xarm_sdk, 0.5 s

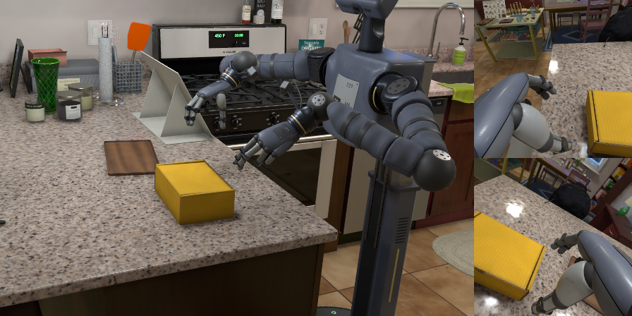R 519 -104 202, 17 18 -97, 98 3 17, 91, tips 15 -6 124, 24 99 125, 6 100 125, -10 40 66, -22 39 60. L 509 216 202, 31 -44 -84, -89 -45 -9, 75, tips 15 -1 125, 24 -92 125, 6 -92 125, -10 -40 66, -21 -39 59. Base. Camera 1084 1506 735, -36 -86 -35, -93 36 6
right.set_servo_cartesian([519.3, -103.5, 201.6, 169.8, -9.8, 93.4])
right.set_gripper_position(804)
right.move_thumb(15.2, -6.2, 124.4)
right.move_index(23.9, 99.4, 125.3)
right.move_middle(6.0, 99.8, 125.5)
right.move_ring(-10.0, 40.1, 66.0)
right.move_little(-21.6, 38.8, 59.6)
left.set_servo_cartesian([508.9, 216.5, 201.7, -174.1, -31.9, -66.1])
left.set_gripper_position(667)
left.move_thumb(14.8, -1.5, 124.7)
left.move_index(24.2, -91.9, 125.4)
left.move_middle(6.1, -91.6, 125.1)
left.move_ring(-9.9, -40.5, 66.4)
left.move_little(-21.4, -39.1, 59.5)
base.move(0.0, 0.0, 0.0)

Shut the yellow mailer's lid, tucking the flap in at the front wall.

right.set_servo_cartesian([518.7, -105.9, 201.5, 169.8, -9.8, 93.4])
right.set_gripper_position(801)
right.move_thumb(15.3, -6.7, 124.3)
right.move_index(23.9, 99.5, 125.3)
right.move_middle(5.8, 99.8, 125.0)
right.move_ring(-10.0, 40.0, 65.6)
right.move_little(-21.4, 38.7, 59.5)
left.set_servo_cartesian([507.7, 214.9, 203.0, -174.1, -31.8, -66.2])
left.set_gripper_position(666)
left.move_thumb(14.9, -1.6, 124.8)
left.move_index(24.1, -92.1, 125.4)
left.move_middle(6.1, -91.5, 125.1)
left.move_ring(-10.0, -40.6, 66.4)
left.move_little(-21.3, -39.1, 59.3)
